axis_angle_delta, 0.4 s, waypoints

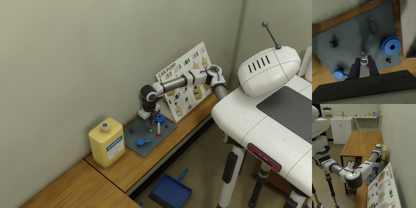R 649 167 57, 0 -1 -100, 4 -100 1, 22. Base. Camera -325 920 1377, 56 -46 -69, -64 -77 -1

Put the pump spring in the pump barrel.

position: 0.0 0.1 2.7; rotation: 0.98 0.15 -0.10 0.3; gripper: 1.9
base: 0.0 0.0 0.0
